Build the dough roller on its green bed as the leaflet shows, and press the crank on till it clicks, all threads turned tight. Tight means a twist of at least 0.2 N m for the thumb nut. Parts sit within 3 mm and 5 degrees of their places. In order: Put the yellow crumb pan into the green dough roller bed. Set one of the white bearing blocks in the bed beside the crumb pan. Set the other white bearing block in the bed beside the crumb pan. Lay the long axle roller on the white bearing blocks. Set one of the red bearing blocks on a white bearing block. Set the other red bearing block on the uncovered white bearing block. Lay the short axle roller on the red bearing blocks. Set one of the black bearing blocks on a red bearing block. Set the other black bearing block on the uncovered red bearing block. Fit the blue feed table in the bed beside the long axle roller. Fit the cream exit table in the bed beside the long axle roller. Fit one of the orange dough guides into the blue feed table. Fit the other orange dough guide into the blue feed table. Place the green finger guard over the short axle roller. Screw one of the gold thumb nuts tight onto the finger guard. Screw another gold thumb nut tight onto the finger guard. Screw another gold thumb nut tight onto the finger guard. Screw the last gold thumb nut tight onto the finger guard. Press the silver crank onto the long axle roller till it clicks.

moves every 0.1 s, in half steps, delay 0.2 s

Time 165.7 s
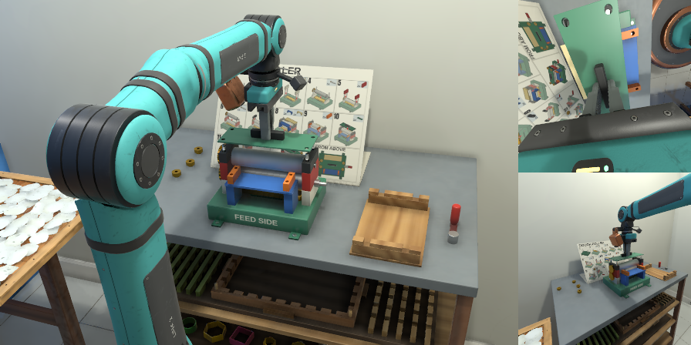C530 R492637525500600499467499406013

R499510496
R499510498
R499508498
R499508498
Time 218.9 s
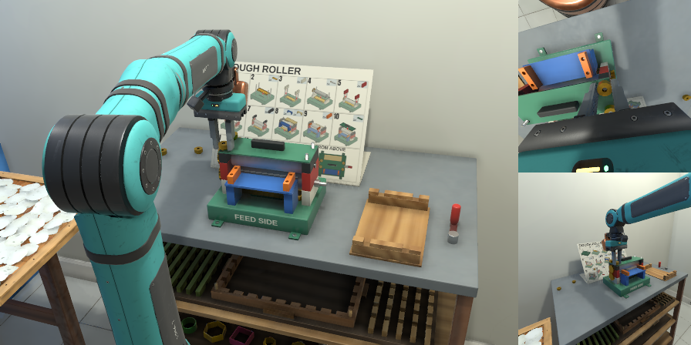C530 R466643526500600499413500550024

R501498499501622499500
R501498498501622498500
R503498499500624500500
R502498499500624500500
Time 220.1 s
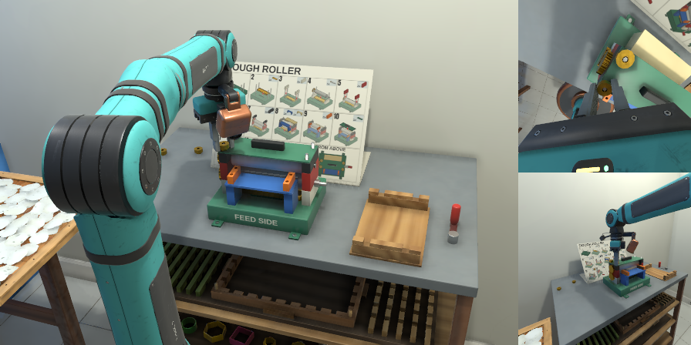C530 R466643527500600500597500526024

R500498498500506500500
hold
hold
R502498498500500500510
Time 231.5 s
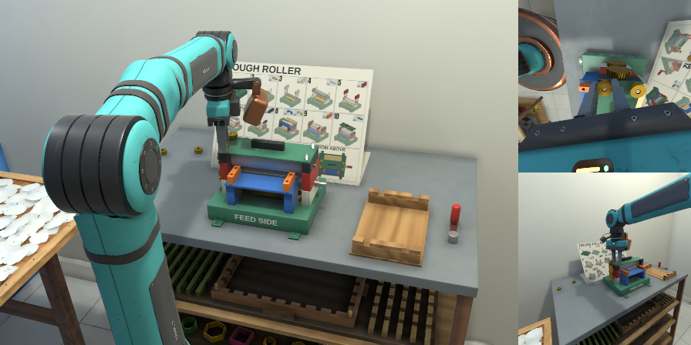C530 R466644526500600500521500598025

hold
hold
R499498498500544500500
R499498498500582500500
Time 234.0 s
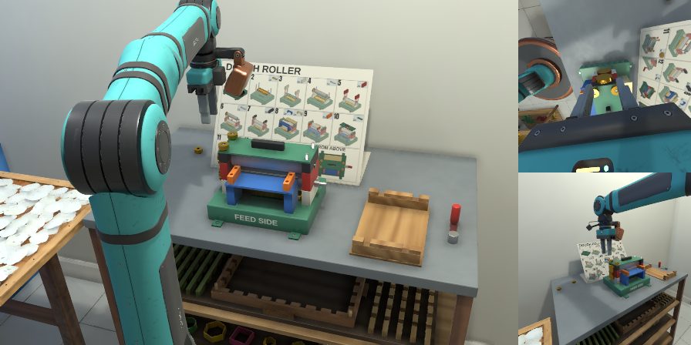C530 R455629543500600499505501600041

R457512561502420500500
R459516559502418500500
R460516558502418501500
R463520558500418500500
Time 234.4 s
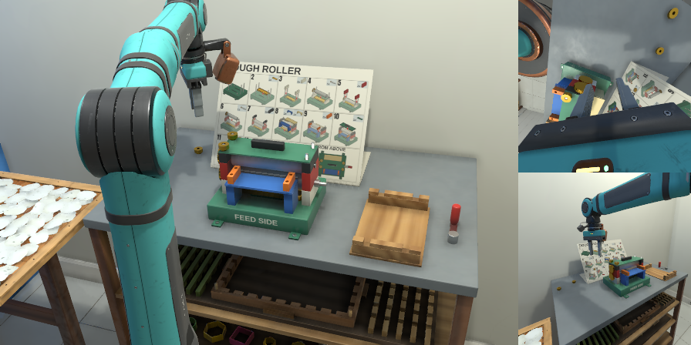C530 R447631554500600500454500589041

R465522556500418500500
R465526555500418500500
R469526554501418502500
R471530556501418502500
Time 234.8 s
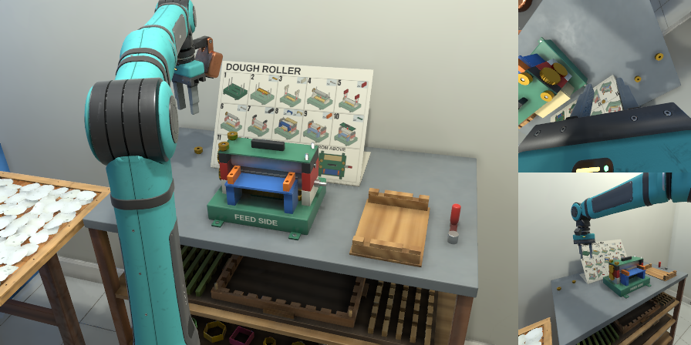C530 R441635564500600499419501558041

R473532556501418502500
R473536558501418502500
R476538556500418500500
R481542558500418500500
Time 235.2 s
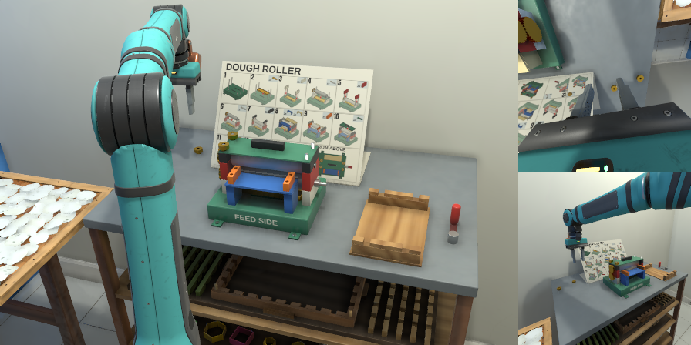C530 R435641575500600500400500508041

R485546559502420500500
R491554560501422502500
R498558559502424501500
R511566559500428500500
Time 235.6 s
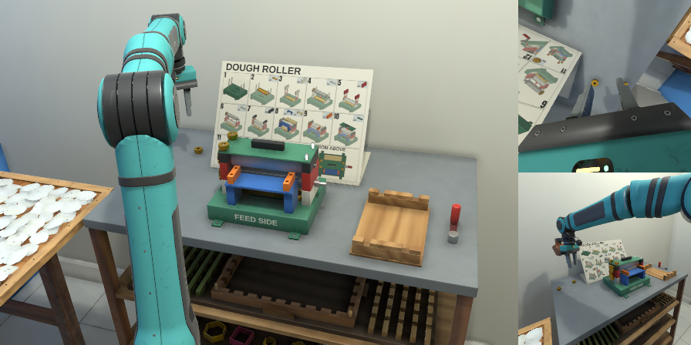C530 R432650586500600500410500457041

R525574553500434500500
R537576543500450500500
R543576529500472500500
R535564514
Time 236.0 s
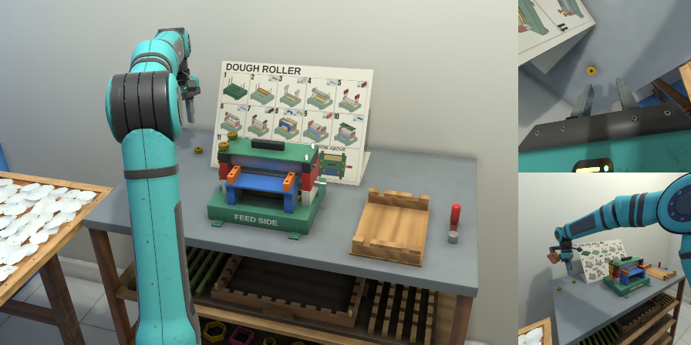C530 R434663597500600499438500422041

R519548504500498500500
R507524500
hold
hold
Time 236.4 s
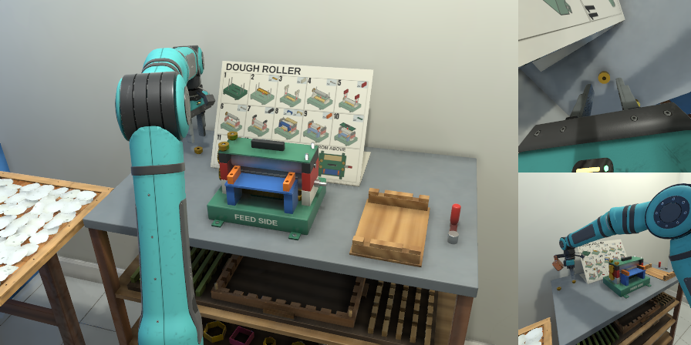C530 R440675600500600499445499417041

R499498498
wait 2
R501504497
R501514497503500501500
R500526500
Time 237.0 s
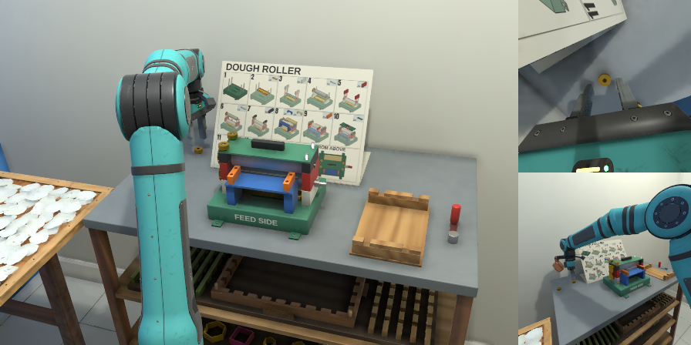C530 R440675600500600499444499417041

R500534500
R499534498
R499526498
R499514498
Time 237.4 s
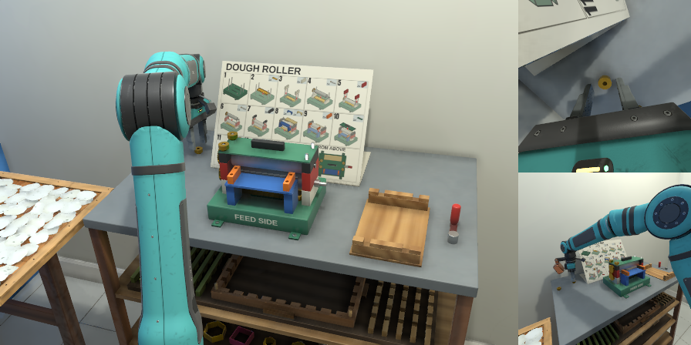C530 R440681600500600500444500417041

hold
hold
R501496497500500500472
hold
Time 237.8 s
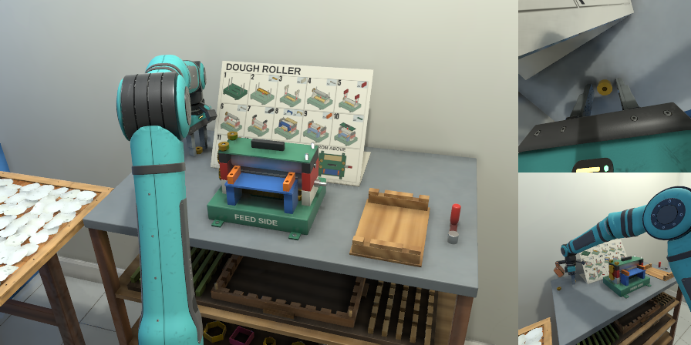C530 R439684600500600500444500417041

hold
hold
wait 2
R500482500
R499460496
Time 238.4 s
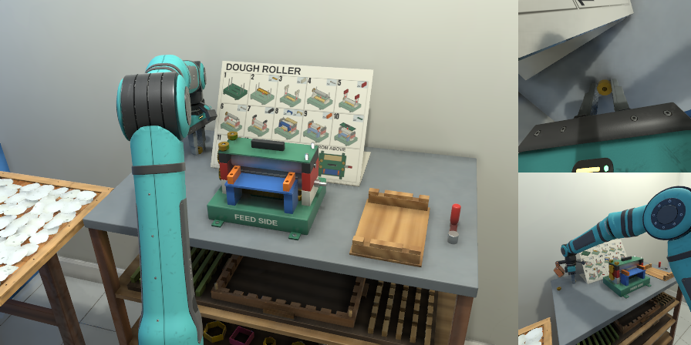C530 R440684600500600500444500417024

R494426484500494500500
R489398466500488500500
R492384441500480500500
R504386420500476500500
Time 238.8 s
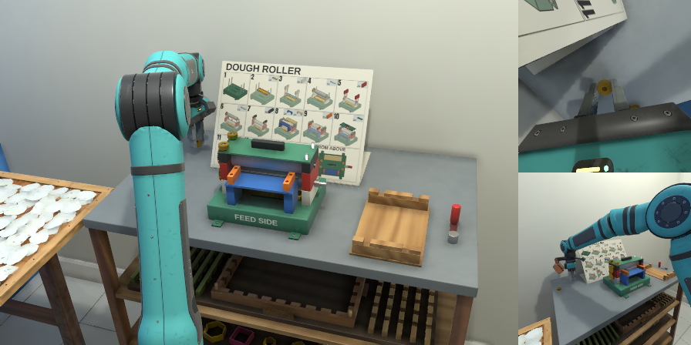C530 R438670597500600500449500414024

R526394409500472500500
R547404408500470500500
R569416411500468500500
R582424413500466500500
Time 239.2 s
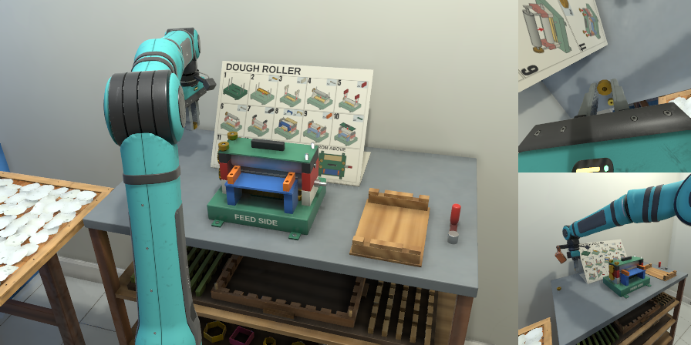C530 R442653582500600501463501407024

R592430418498466501500
R596436421498464501500
R602442425498464498500
R605448423500464498500
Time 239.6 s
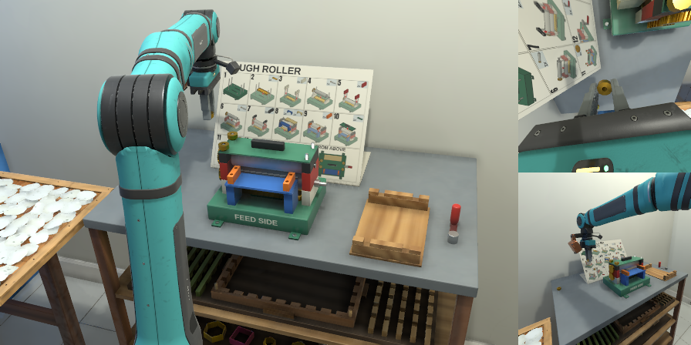C530 R459639567499600501485500401024

R609452423500464498500
R611458422500464498500
R612464423498464498500
R613470421498466498500
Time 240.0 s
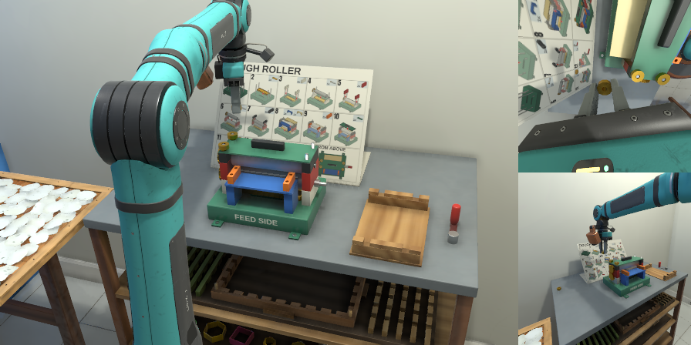C530 R479631553499600501508501400024

R615478418498468498500
R615486415500470498500
R613498413500472498500
R608514416499476497500
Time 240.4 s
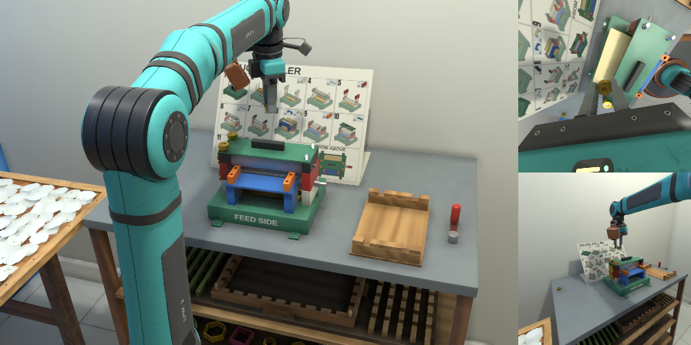C530 R500626538499600500530501404024

R587536429499482497500
R560550449499486497500
R533550471
R512538488
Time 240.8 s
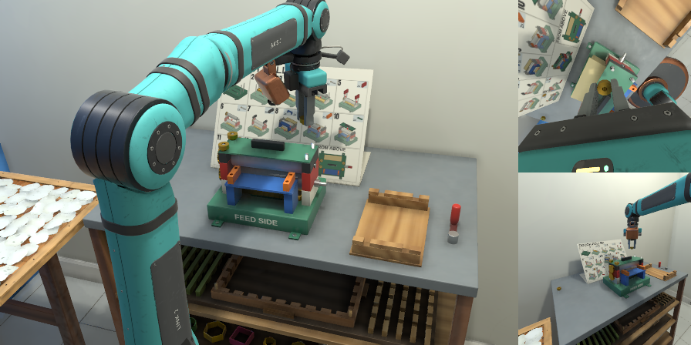C530 R516632525499600500542501409024

R503522495
R499506497500500500500
hold
hold
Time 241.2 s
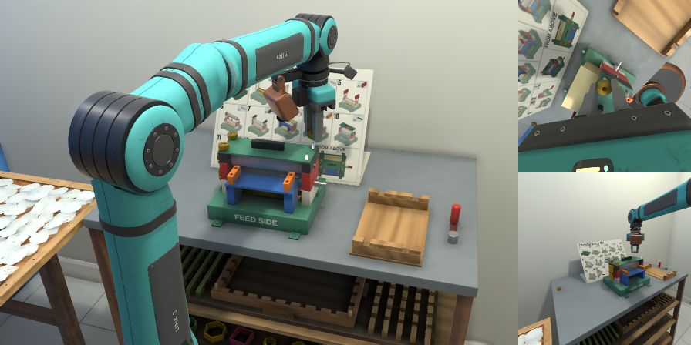C530 R518637523500600500543500410024

R498498499
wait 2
R496500498
R496504498
R496506498
R496508498
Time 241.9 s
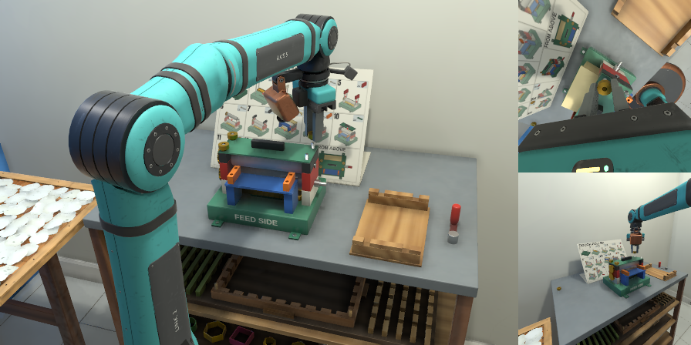C530 R518638523500600500543500410024

R496508498
R499510497
R499508497
R498510499
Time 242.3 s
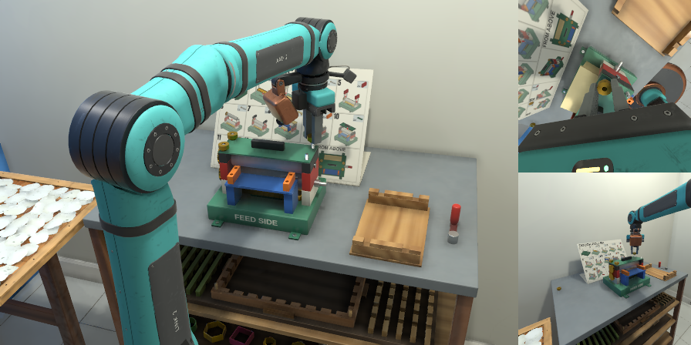C530 R518640523500600500543500410024

R498508499
R498508499
R498506499
R498504499
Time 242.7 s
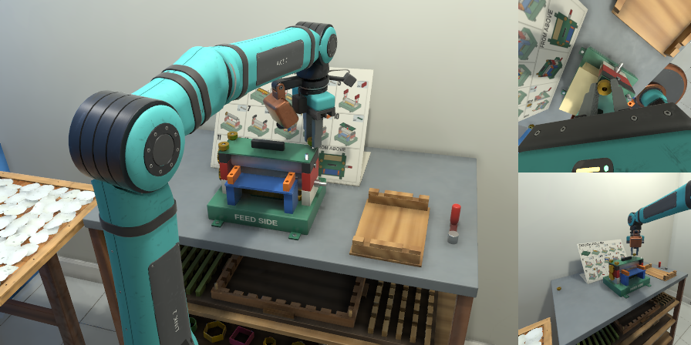C530 R518642523500600500543500410023

R498498499
hold
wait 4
R498498499500542500500
R498498499500586500500
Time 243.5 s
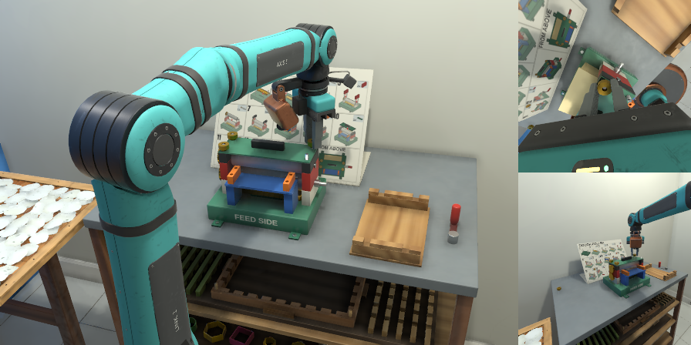C530 R518642523500600500543500410023

R498498499500614500500
R498498500500618500500
R498498500500620500500
R498498500500620500500
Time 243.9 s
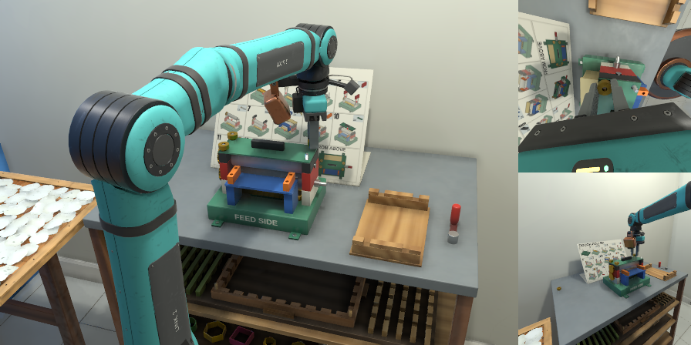C530 R518642523500600500483500401023

R498498501500620500500
R498498501500620500500
R500498500500620500500
R500498500500620500500
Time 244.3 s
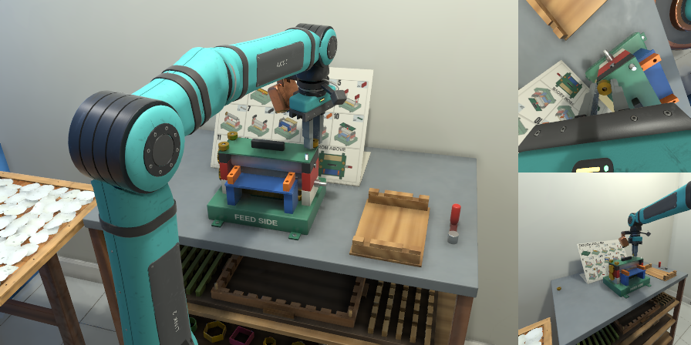C530 R518642523500600500414500449023

R500498500500620500500
R500498500500620500500
R500498500500620500500
R500498500500620500500
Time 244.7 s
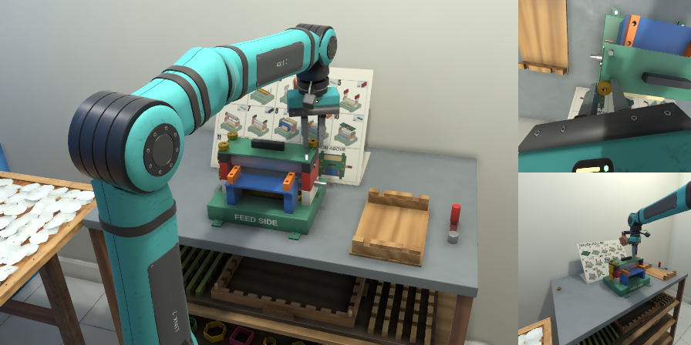C530 R518642523500600500401500514023

R500498500500620500500
R500498500500620500500
R500498500500620500500
R500498500500620500500
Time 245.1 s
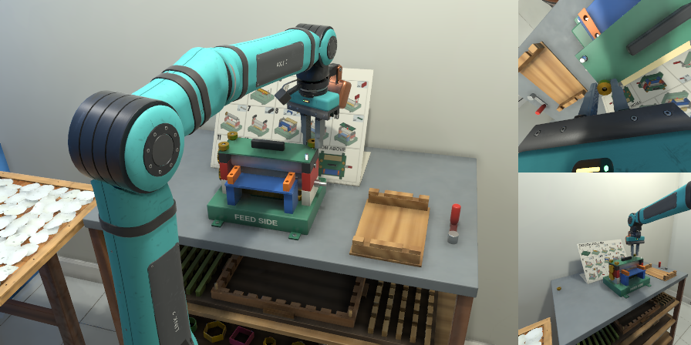C530 R518642523500600500439500579023

R500498500500620500500
R501498498500620500500
R500498498500620500500
R500498498500620500500
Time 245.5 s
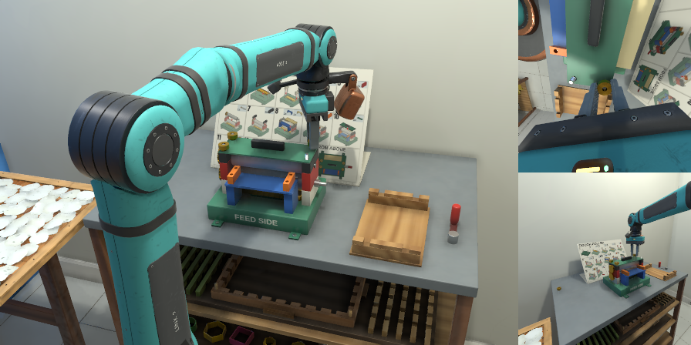C530 R518642523500600500511500599023

R499498498500620500500
R499498498500620500500
R499498498500620500500
R498498499500620500500
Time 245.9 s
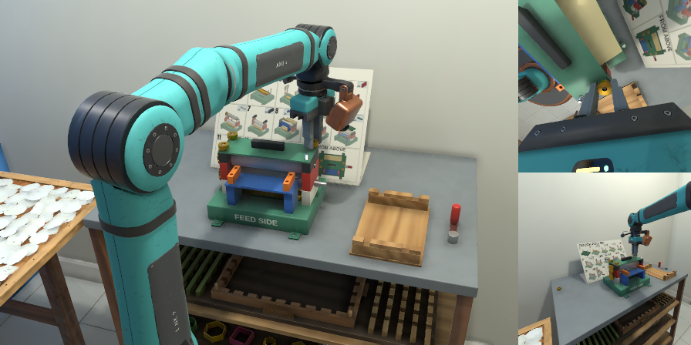C530 R518642523500600500577500564023

R498498499500620500500
R498498499500612500500
R498498498500576500500
R498498498500536500500
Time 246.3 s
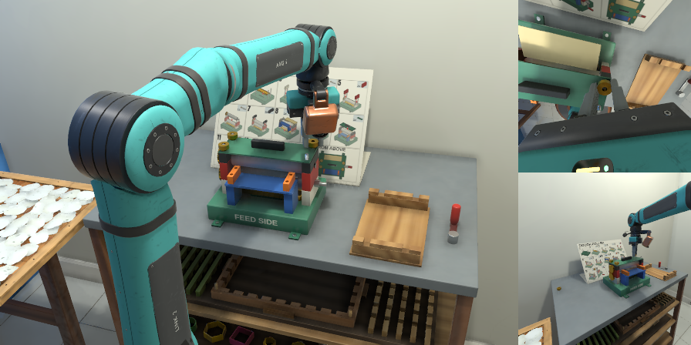C530 R518643523500600500600500492023

hold
hold
hold
R498498499500500500510
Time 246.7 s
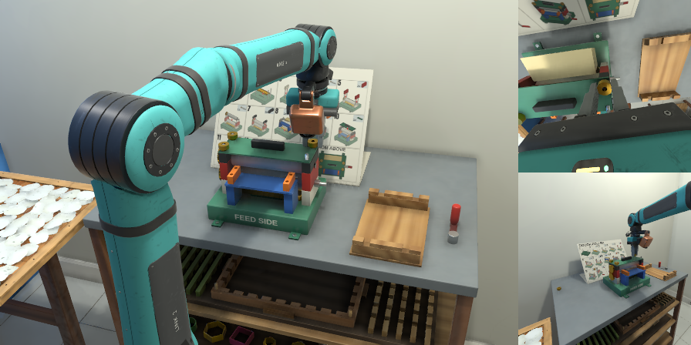C530 R518643523500600500597500477023

R498498499500500500509
hold
hold
R500496498500476500500
R500496498500434500500
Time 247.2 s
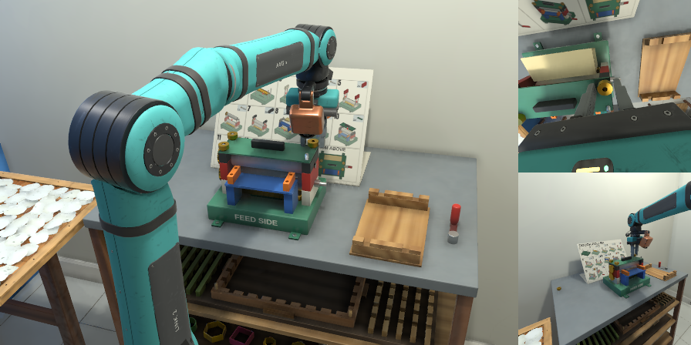C530 R518643523500600500597500476032

R500498498500398500500
R498498498500382500500
R498498498500378500500
R498496499500376500500
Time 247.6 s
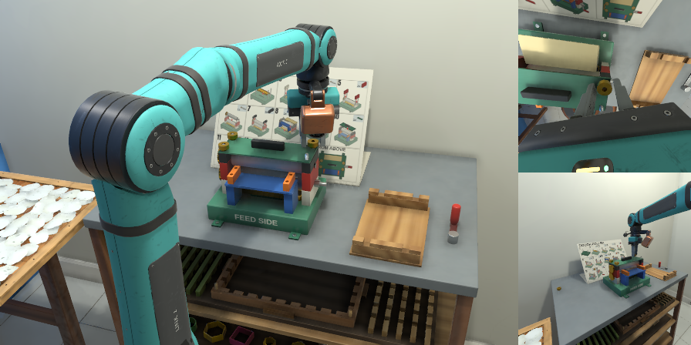C530 R518643523500600500595500530032

R498498499500376500500
R497498497501378498500
R498498497502378499500
R498496496500378500500
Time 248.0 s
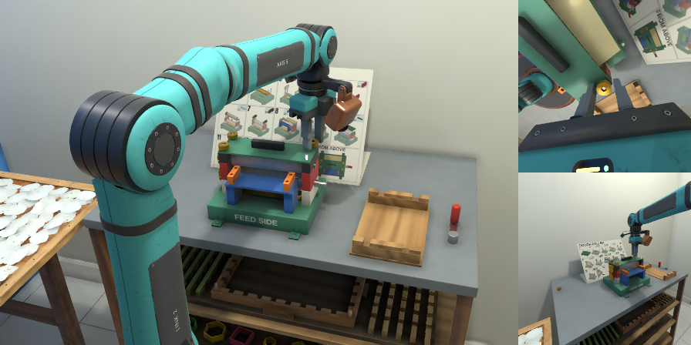C530 R518643524500600499545501589032

R499496498500376500500
R498498498500376500500
R498498498502378500500
R499498497500378500500
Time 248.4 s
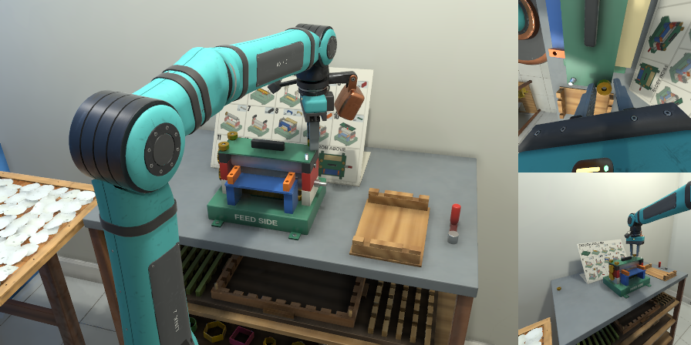C530 R518643523500600499467501594032

R498496499500378500500
R499496499500378500500
R499498498501378502500
R498498496500376500500
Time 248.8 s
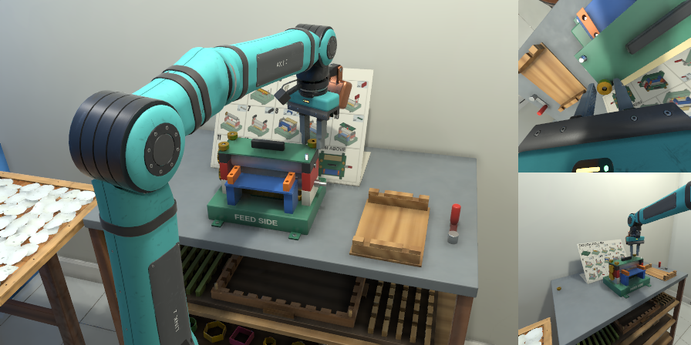C530 R518642524500600499414500551032

R498498499500376500500
R498496498502378500500
R498498498502378500500
R499498497500378500500
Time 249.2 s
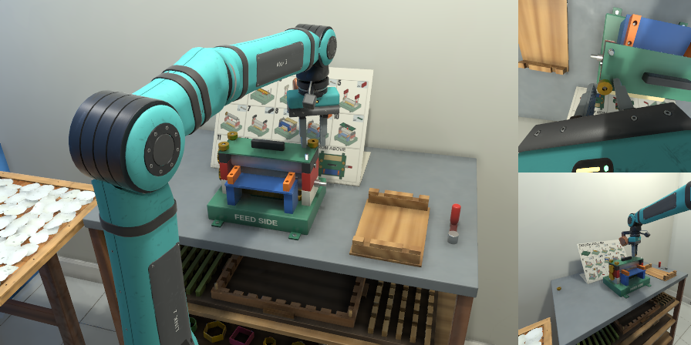C530 R518643523500600500403500474032

R498498499500376500500
R499496499500378500500
R499496498500378500500
R498496496500378500500
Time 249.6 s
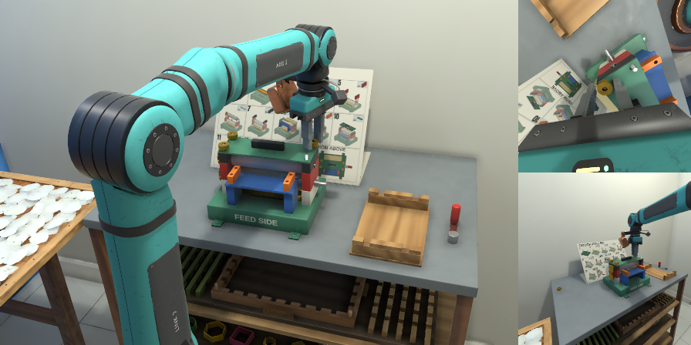C530 R518643524500600500460500408032

R498498498500376500500
R498498498500376500500
R498498500500400500500
R498498499498444499500
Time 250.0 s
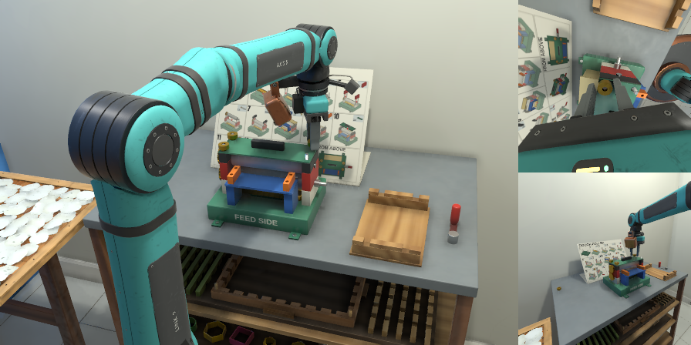C530 R518642523500600500528501404032

R498498499498504499481
R498498496500564500500
R498498496500604500500
R496498498500620500500
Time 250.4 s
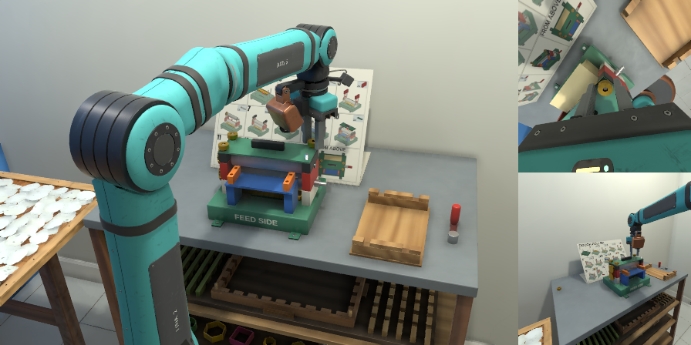C530 R518643523500600500552500415023

R496498499500624500500
R496498500502624500500
R496498500502624500500
R496498501500624500500
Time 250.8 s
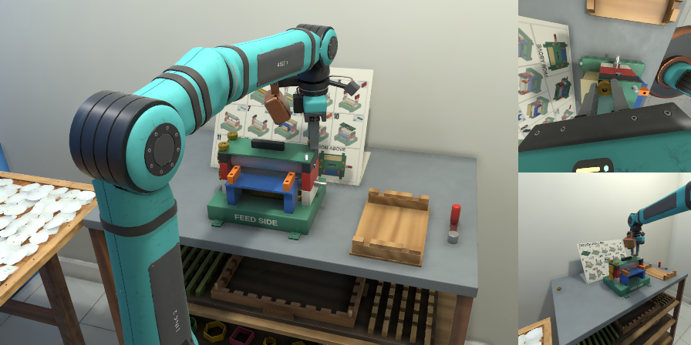C530 R518643523500600500470500405023

R498498501500624500500
R497498500500624500500
R497498500501624498500
R497498501501624498500
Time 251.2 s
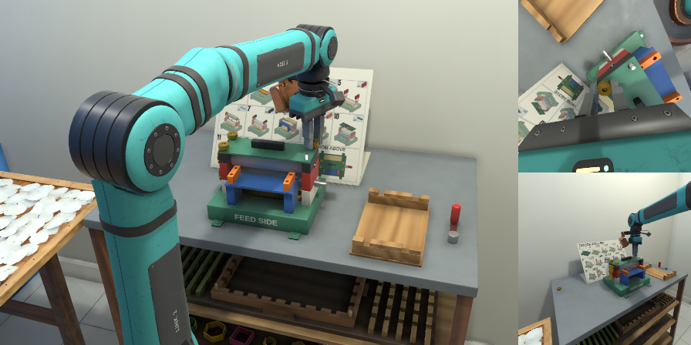C530 R518643523500600500411500455023

R498498501501624498500
R498498502500624500500
R498498502502624500500
R499498503502626499500
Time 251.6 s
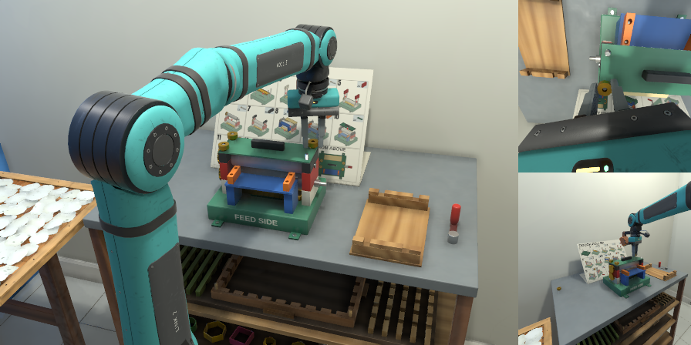C530 R518643523500600500403500523023

R499498503502626499500
R501498501501624499500
R502498501501624498500
R500498500501624498500
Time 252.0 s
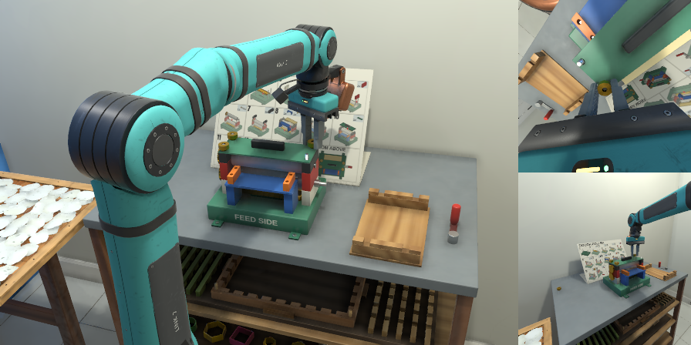C530 R518643523499600500457500590023

R500498500500624498500
R500498500500624498500
R500498500500624498500
R502498499500624500500
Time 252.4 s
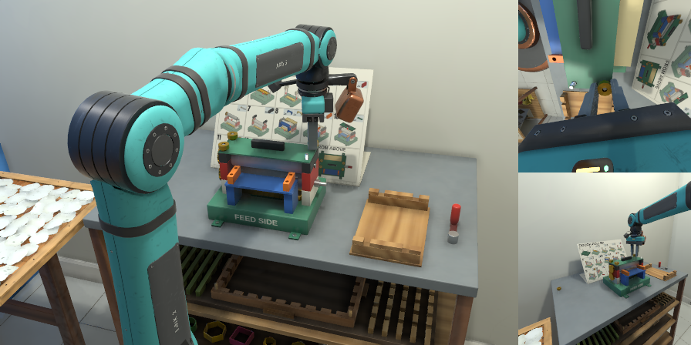C530 R518643523500600500525500597023

R501498497500624500500
R500498497500624500500
R500498497500624500500
R499498497500624500500
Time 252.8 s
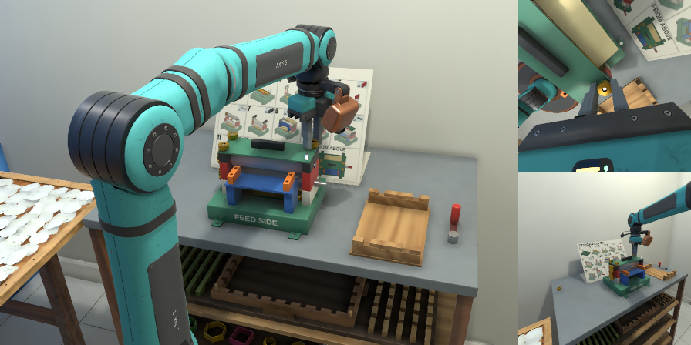C530 R518643524500600500587500550023

R498498498500600500500
R498498498500558500500
hold
hold
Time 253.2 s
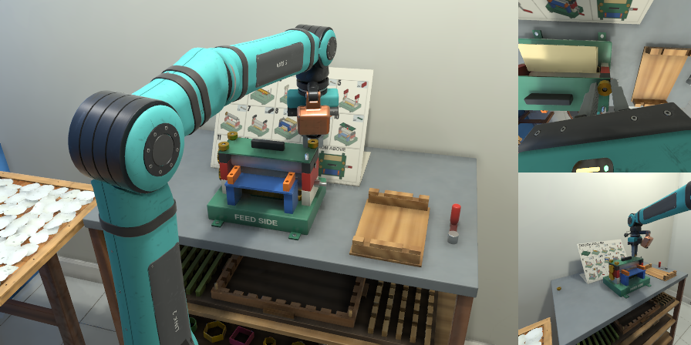C530 R518643524500600500598500481023

hold
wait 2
R499496496500500500510
R497496497500500500509
hold
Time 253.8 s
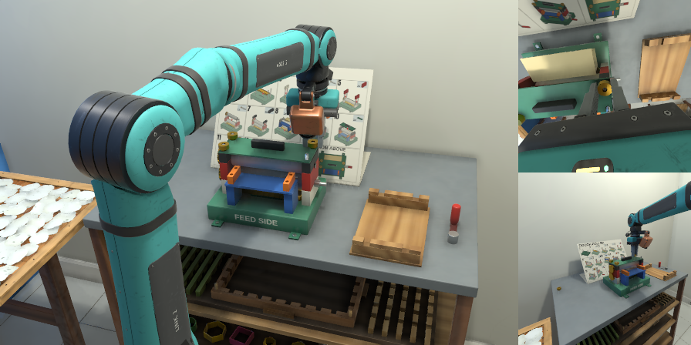C530 R518643524500600500597500477024

R498498499
R500498498500476500500
R500498498500434500500
R500498498500398500500
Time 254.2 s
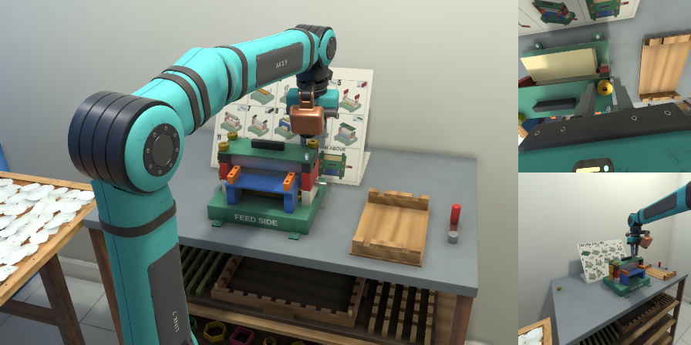C530 R518643523500600500597500477032

R498498498500382500500
R498498498500378500500
R498496499500378500500
R498496499500376500500
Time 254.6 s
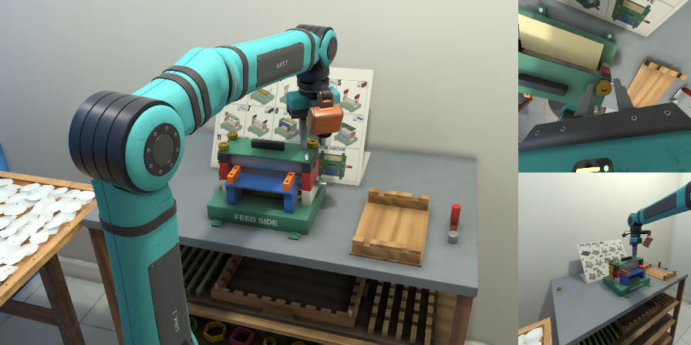C530 R518643523500600500592500540032

R497498497501376498500
R498498497502378499500
R498498496500378500500
R499496498500378500500
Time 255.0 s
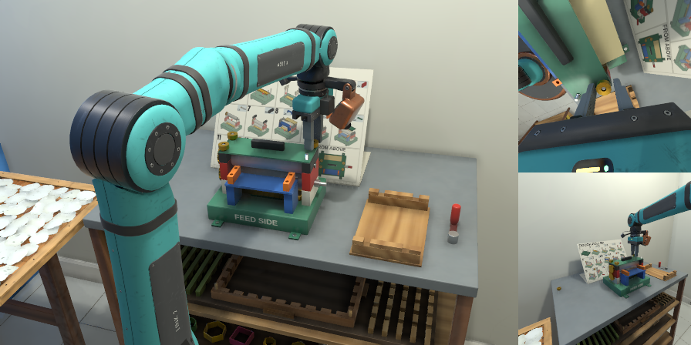C530 R518643523500600500535500594032

R498498498500376500500
R498496498502378500500
R499498497500378500500
R498498499501378498500
